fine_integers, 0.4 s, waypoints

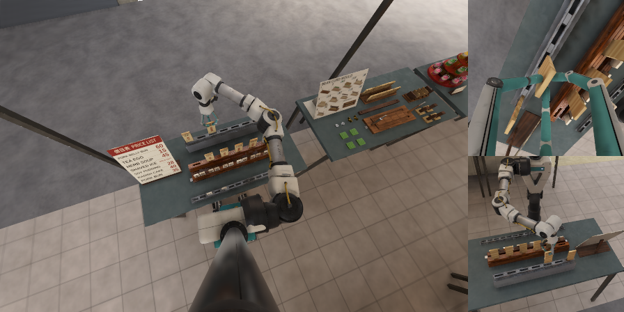R 619 26 280, 0 0 -100, -99 -14 0, 16, tips 0 -12 200, 13 7 200, -13 7 200. Base. Camera 35 -16 1159, 35 -7 -93, -20 -98 0
61899,2576,28005,-23654,20594,6,1576,0,-1231,19953,1338,749,20006,-1328,737,19978,0,0,0

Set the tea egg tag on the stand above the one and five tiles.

53696,7240,27748,-23607,20757,51,131,0,-896,19853,1248,415,19933,-1250,459,19926,72,-17,3
